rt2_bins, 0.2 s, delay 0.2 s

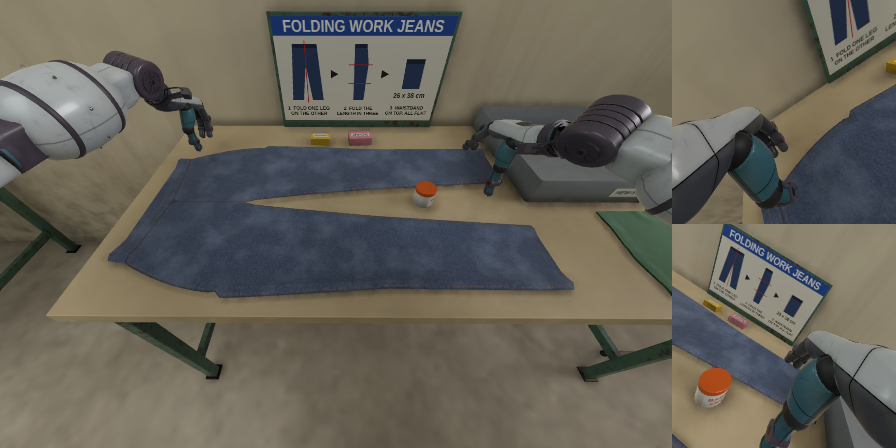R 775 -365 922, 25 9 -96, 96 9 26, 119, tips 21 -14 152, 30 130 154, 6 130 154. L 978 427 881, 1 0 -100, -100 0 -1, 55, tips 21 -20 153, 30 -96 155, 6 -96 154. Base. Head 0 49. Camera 235 0 1311, 66 0 -75, 0 -100 0

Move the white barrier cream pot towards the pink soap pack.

0 127 148 126 124 138 133 0 128 128 128 128 128 128 128 128 128 128 128 128 128 128 128 136 128 128 128 128 128 128 128 128 128 128 128 128 128 128
